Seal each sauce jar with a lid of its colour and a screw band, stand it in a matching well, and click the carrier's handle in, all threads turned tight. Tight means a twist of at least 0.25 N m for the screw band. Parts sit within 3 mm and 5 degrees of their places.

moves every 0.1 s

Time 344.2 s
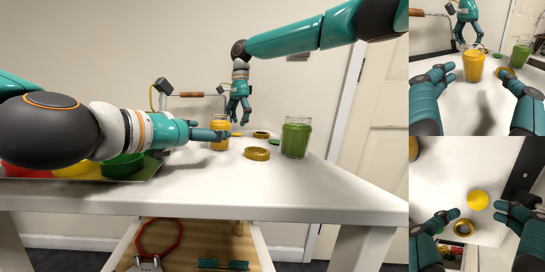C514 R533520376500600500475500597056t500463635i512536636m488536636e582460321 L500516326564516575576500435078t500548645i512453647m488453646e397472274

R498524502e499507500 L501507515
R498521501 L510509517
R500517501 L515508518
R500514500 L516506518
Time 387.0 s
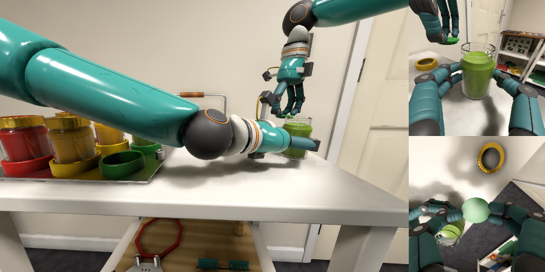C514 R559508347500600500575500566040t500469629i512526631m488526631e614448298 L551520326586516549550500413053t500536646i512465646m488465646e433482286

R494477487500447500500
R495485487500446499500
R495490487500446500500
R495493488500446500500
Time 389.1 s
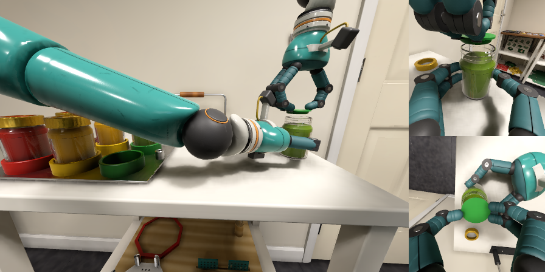C514 R554504327500600500401500484040t500469629i512526631m488526631e618446291 L551520326586516549550500413053t500535645i512465646m488465647e433481287

R502504498
R501506499
R500506500
R500506500
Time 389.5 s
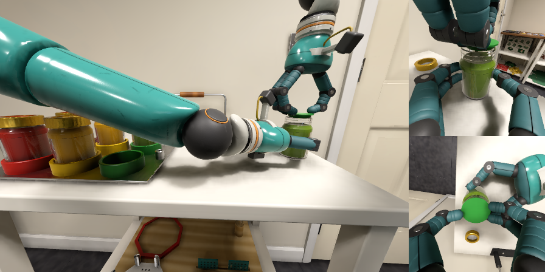C514 R554506326500600500401500484040t500469629i512526631m488526631e619446291 L551520326586516549550500413053t500535645i512465646m488465647e433481287

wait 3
Rt500502499i500498499m500498499
Rt500499500i500499500m500499500
Rt500498500i500502500m500502500
Rt500497500i500503500m500503500
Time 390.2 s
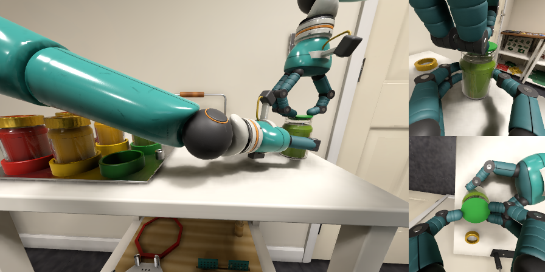C514 R554507326500600500401500484041t500468629i512526631m488526631e619446291 L551520326586516549550500413053t500535645i512465646m488465647e433481287

Rt500496502i500505500m500505500
Rt500495505i500510505m500510505
Rt500496505i500509506m500509506
Rt500498504
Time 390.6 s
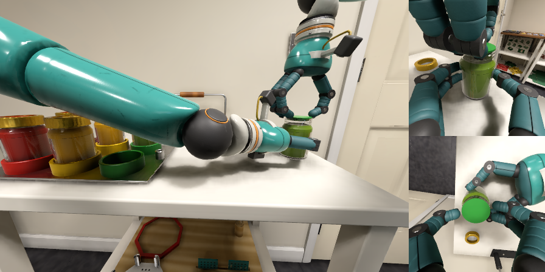C514 R554507326500600500401500484055t500463633i512535635m488534635e619446291 L551520326586516549550500413053t500535645i512465646m488465647e433481287

Rt500500502
Ri500500501
hold
hold
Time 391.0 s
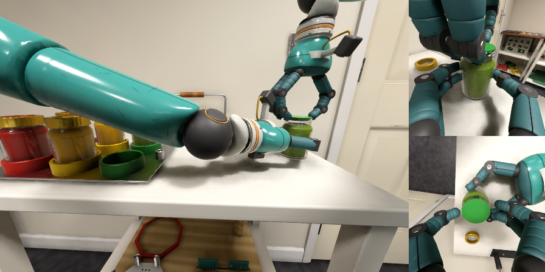C514 R554507326500600500401500484057t500463635i512537637m488537637e619446291 L551520326586516549550500413053t500535645i512465646m488465647e433481287

Rt500499501
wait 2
R500490501t500497505i500504506m500504506 Lt500480494i500516497m500516497
R500482504500498500500i500504505 Lt500465487i500528493m500528493
R499483514500494500500 Lt500456478i500536488m500536488
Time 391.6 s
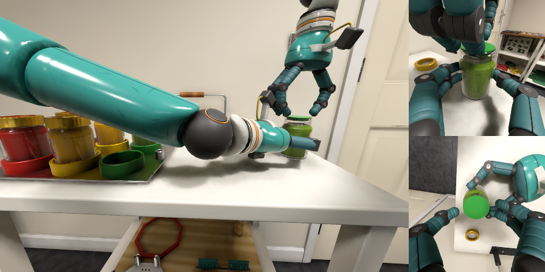C514 R554504327500600500402500482064t500459640i512540641m488541641e619446291 L551520326586516549550500413052t500534645i512465646m488465647e433481287

R499490526500490499500t500500501 Lt500457479m500537488
R499500540500484500500e485502519 Lt500456479i500537488
R498508551501480500500t500499501 Lt500457479m500538487
R498513556501479500500
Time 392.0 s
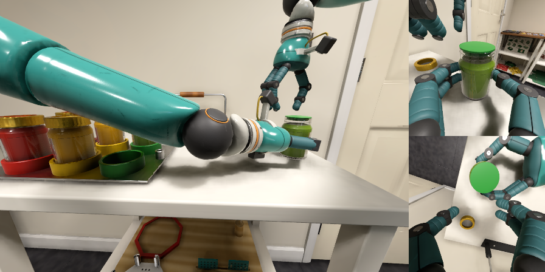C514 R554502343500600500408500462065t500459641i512541642m488541643e613447299 L551519326586516549550500413051t500533644i512465646m488465646e433481287

R498517555501478500500t500499500
R498519550501480500500
R498520544501483500500
R498520533501487500500
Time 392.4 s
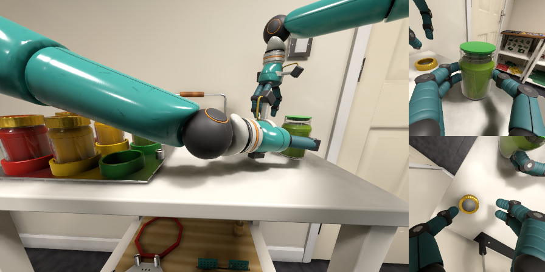C514 R553510364500600499423499437066t500458641i512541642m488541643e602453309 L551519326586516549550500413051t500533644i512465646m488465646e433481287

R499518522501491500500
R500511511501495500500
R500504504
hold
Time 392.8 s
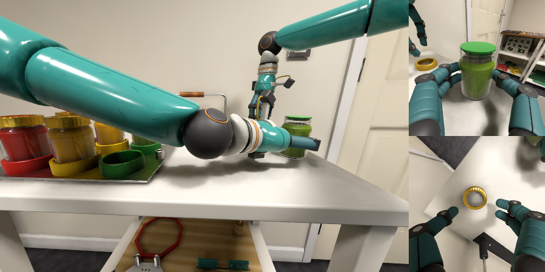C514 R553515370500600500429500430066t500458641i512541642m488541643e599456312 L551519326586516549550500413051t500533644i512465646m488465646e433481287

hold
hold
R502510500
R503519499
R503522499e502505500
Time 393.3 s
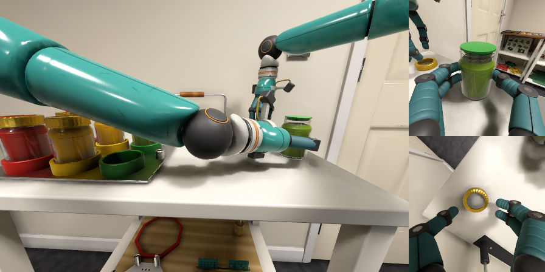C514 R554519370500600500429500430066t500458641i512541642m488541643e599457312 L551519326586516549550500413051t500533644i512465646m488465646e433481287

R502519500e501503500
R501516500e500502501
R500513500e499504501
R499507500
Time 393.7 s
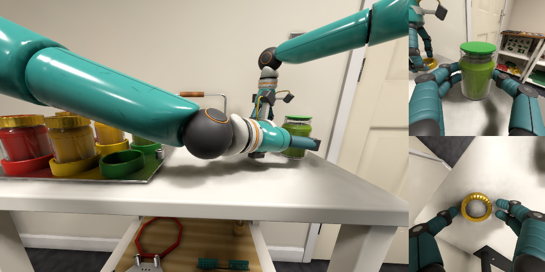C514 R555526370500600500429500430066t500458641i512541642m488541643e599458313 L551519326586516549550500413051t500533644i512465646m488465646e433481287

R500502500
hold
hold
R500502500t500504494i500495493m500495493
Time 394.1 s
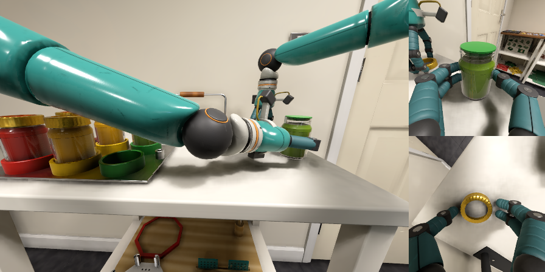C514 R555527370500600500429500430066t500458641i512541642m488541643e599459312 L551519326586516549550500413051t500533644i512465646m488465646e433481287

R500504500t500505493
R500506500i500495493m500495493
R500506500t500503496i500496493m500496493
R500505500i500495495m500495494
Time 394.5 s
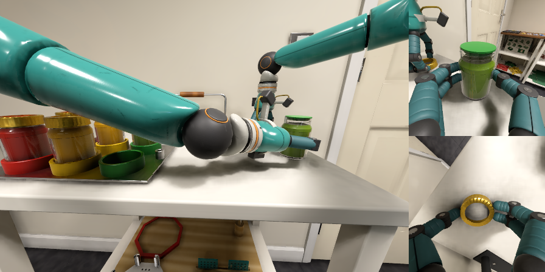C514 R555529370500600500429500430053t500464634i512534633m488534634e599460313 L551519326586516549550500413051t500533644i512465646m488465646e433481287

R500503500t500501500i500495497m500495496
Rt500499505i500499501m500499501
Rt500505504i500497501m500498502
R499502500t500511502i500495500m500495501
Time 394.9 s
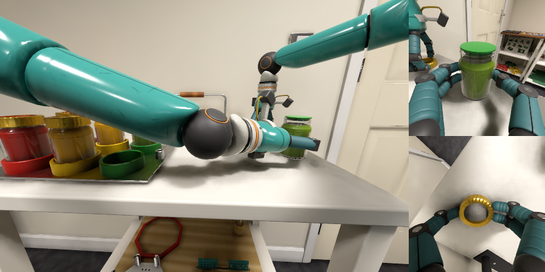C514 R555529370500600501428501430053t500463637i512532633m488533633e599460313 L551520326586516549550500413051t500533644i512465646m488465646e433481287

Rt500512500i500494499m500493499
R499502499t500512497i500492496m500492495
R499494498t500512495m500492495
R499483498499499501500t500512494
